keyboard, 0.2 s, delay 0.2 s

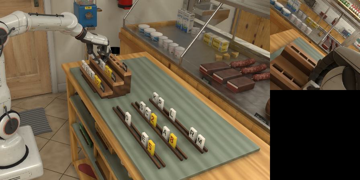R -146 651 1408, 17 98 8, 84 -19 52, 7, tips 21 52 176, 33 81 177, 9 80 178, -14 61 80, -31 59 72. Base. Camera 784, 3 51 86, 100 -6 0

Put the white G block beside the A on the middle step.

> z3 thumb 0 -5 1 index 0 3 0 middle 0 4 1
